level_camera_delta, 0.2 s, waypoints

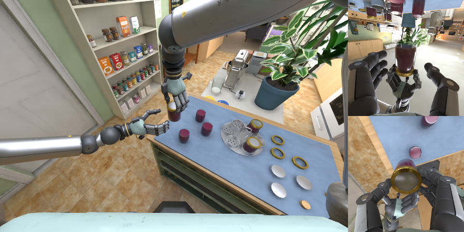R 0 364 395, 1 100 0, 70 -1 -71, 61, tips 0 -39 144, 23 33 146, 0 40 147, -23 31 146. L -60 425 368, 90 1 43, -43 -1 90, 84, tips 0 52 145, 23 -49 147, 0 -50 147, -23 -49 147. Base. Camera 1543, 0 74 67, 100 0 0

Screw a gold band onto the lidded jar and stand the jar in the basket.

R501496500500493500485t500529493i500485497m500485498r500485497 L538499518500500500490t500492500i500505500m500505500r500504500 B500500500
